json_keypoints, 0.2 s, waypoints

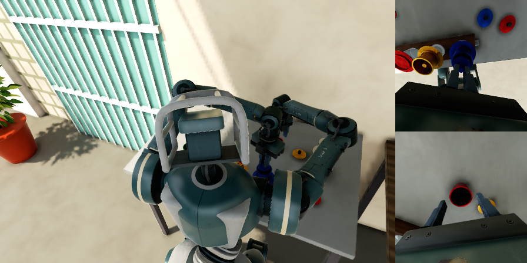R 541 -174 83, 1 0 -100, 58 -82 1, 72. L 253 -136 220, -7 5 -100, -52 -85 0, 11. Base. Camera -374 -168 964, 68 30 -67, 30 -95 -13
{"right": {"points": [540.3, -173.4, 203.4, 514.8, -136.4, 83.1, 567.9, -211.1, 83.8]}, "left": {"points": [262.3, -141.4, 339.6, 245.3, -149.3, 220.1, 261.7, -122.5, 220.1]}, "base": [0.0, 0.0, 0.000]}

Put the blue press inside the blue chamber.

{"right": {"points": [541.3, -172.2, 190.4, 514.7, -135.4, 70.3, 567.8, -210.1, 70.6]}, "left": {"points": [264.8, -144.3, 323.5, 247.4, -149.8, 204.0, 262.3, -125.9, 204.1]}}
